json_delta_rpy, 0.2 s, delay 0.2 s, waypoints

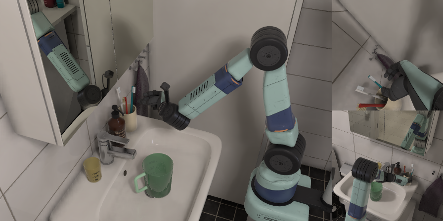R 570 -94 152, 94 -11 -32, -16 -97 -16, 26, tips 15 26 124, 24 67 125, 6 67 125, -10 40 66, -21 39 60. Camera 110 918 1015, 26 -72 -64, -94 -34 0

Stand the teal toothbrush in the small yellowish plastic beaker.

{"arm": {"position": {"x": 34.8, "y": -4.7, "z": -10.3}, "rotation": {"roll": 0.1, "pitch": 0.0, "yaw": 0.2}, "thumb": {"thumb_x": -0.5, "thumb_y": -0.6, "thumb_z": 0.2}, "index": {"index_x": 0.0, "index_y": 0.0, "index_z": 0.5}, "middle": {"middle_x": 0.0, "middle_y": 0.1, "middle_z": 0.1}, "ring": {"ring_x": -0.1, "ring_y": -0.7, "ring_z": -0.1}, "little": {"little_x": -0.5, "little_y": 0.0, "little_z": 0.3}}}
